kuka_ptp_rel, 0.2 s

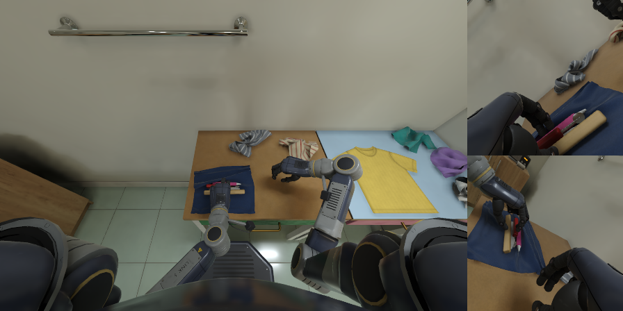R joints 21 8 6 103 54 -105 -74, 400 -188 873, 11 23 -97, 40 88 26, 20, tips 15 29 124, 24 64 125, 7 64 125, -10 40 66, -21 39 60. L joints -13 -24 -32 104 -80 -45 75, 373 37 817, 53 5 -85, -85 4 -53, 21, tips 15 -28 125, 24 -65 126, 7 -64 126, -10 -41 60, -22 -40 54. Torso joints 596. Base. Head 0 54. Camera 104 0 1447, 58 0 -81, 0 -100 0

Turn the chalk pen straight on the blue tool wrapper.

R: GRIP(19.5)
L: PTP_REL {A1 0.07, A2 0.18, A3 -0.05, A4 -0.02, A5 0.21, A6 -0.03, A7 -0.20}
L: GRIP(20.2)
L: SET_thumb({thumb_x -0.1, thumb_y -1.8, thumb_z 0.0})
L: SET_middle({middle_x -1.0, middle_y -0.3, middle_z 0.1})
L: SET_ring({ring_x 0.1, ring_y -0.9, ring_z 0.3})
L: SET_little({little_x -0.2, little_y -0.4, little_z -1.3})
